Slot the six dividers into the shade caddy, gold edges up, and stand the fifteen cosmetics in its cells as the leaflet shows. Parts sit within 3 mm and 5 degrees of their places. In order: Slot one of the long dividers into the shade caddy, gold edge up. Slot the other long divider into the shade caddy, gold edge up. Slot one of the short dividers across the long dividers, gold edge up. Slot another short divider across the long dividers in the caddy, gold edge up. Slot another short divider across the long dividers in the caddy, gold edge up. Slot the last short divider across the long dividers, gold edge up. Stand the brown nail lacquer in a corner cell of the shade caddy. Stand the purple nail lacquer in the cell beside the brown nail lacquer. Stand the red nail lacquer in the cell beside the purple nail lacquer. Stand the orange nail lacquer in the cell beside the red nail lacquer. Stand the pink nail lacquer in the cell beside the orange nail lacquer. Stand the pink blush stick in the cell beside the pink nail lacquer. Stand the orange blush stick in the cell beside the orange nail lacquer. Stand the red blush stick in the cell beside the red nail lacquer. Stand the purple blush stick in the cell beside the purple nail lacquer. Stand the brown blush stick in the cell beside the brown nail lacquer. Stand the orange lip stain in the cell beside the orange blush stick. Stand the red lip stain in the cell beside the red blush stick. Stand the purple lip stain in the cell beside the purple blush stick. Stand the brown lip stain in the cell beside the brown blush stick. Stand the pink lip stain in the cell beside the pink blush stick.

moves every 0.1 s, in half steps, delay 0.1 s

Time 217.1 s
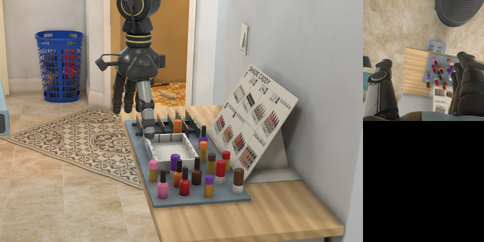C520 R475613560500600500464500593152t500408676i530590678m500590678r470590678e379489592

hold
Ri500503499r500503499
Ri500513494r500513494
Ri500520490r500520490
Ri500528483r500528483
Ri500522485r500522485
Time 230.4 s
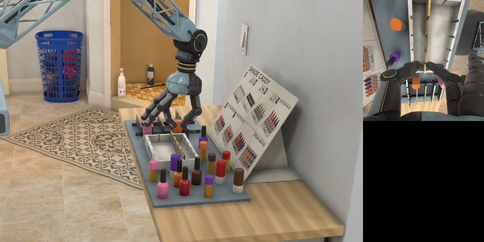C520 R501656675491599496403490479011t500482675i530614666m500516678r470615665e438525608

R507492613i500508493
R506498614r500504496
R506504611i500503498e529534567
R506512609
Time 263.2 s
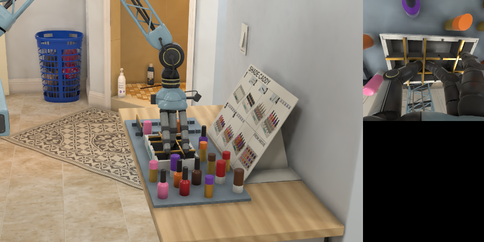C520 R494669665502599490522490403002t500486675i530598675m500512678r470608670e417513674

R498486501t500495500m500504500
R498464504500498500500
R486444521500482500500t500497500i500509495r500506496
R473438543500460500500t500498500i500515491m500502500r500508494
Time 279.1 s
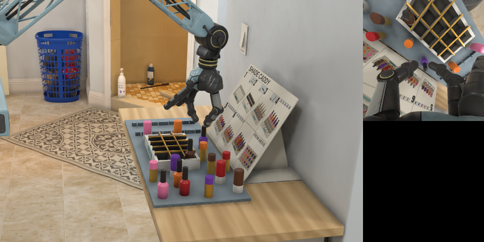C520 R520651670494600504421493561023t500476676i530623658m500522678r470621660e438523619

R511508532r500503497
R507502518
hold
hold
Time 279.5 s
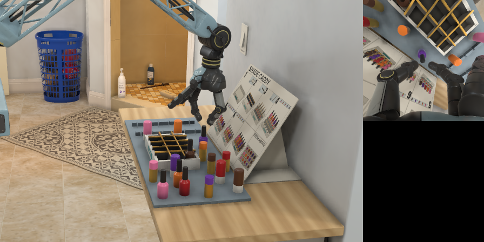C520 R522653677494600504421493561023t500476676i530623659m500522678r470625657e441526624

hold
R500524500i500503497e509512492
R499546498500498500500t500501500i500502498m500498500
R499544498t500504500m500495500
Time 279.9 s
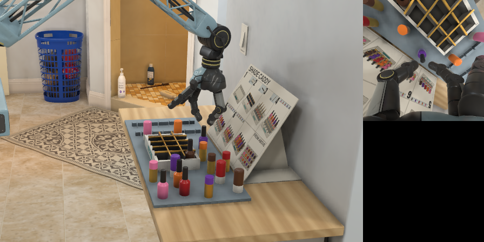C520 R522654677495600504421494561023t500476676i530623659m500522678r470625656e441527623

R500522500
R498506501t500504500m500495500
Rt500504500m500496500
Rt500501500m500499500
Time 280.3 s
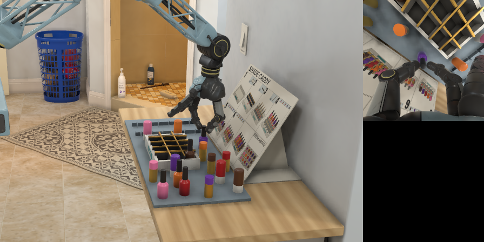C520 R522660677495600504421493560015t500479676i530622660m500517678r470625656e444530623

R499496498t500503499i500502498m500494498r500498502
R497482497t500507497i500498502m500487494r500493506
R496464493t500510496i500494505m500482492
R487444477t500510496i500492506m500484493r500492506
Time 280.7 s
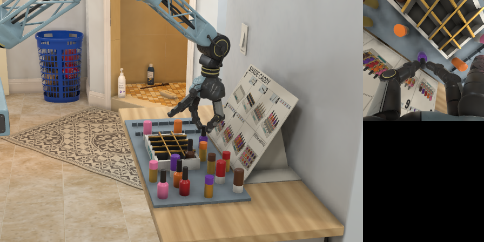C520 R522659677495600504421493560011t500480675i530621661m500515678r470623658e443529623

R477434459t500511496i500492506r500492506
R468436441i500494504m500485494r500492506
R463444432i500498501r500492505
R459458428r500492505
